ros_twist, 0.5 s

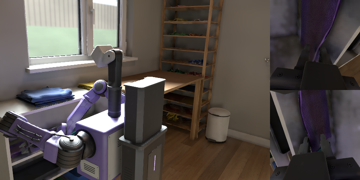R 652 -37 536, 82 14 -56, 57 -4 82, 30. L 663 109 537, 82 14 -55, -56 4 -82, 30. Base. Camera -541 738 1243, 53 -81 -25, -83 -56 3

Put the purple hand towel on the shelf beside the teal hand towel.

right_twist: {linear: {x: -0.069, y: -0.013, z: 0.019}, angular: {x: 0.02, y: 0.09, z: 0.00}}
right_gripper: {position: 0.030}
left_twist: {linear: {x: -0.070, y: -0.011, z: 0.018}, angular: {x: 0.01, y: 0.07, z: 0.00}}
left_gripper: {position: 0.030}
cmd_vel: {linear: {x: 0.000, y: 0.000}, angular: {z: 0.000}}
